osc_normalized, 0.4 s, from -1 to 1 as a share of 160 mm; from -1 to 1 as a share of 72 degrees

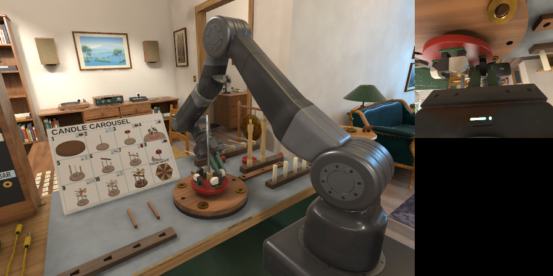R 468 35 959, -72 -2 -69, 0 -100 2, 13. Base. Camera -129 443 1319, 82 -49 -31, -53 -85 -4

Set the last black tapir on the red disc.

[0.000, 0.000, 0.000, 0.000, 0.000, 0.000, 0.50, 0.000, 0.000, 0.000]
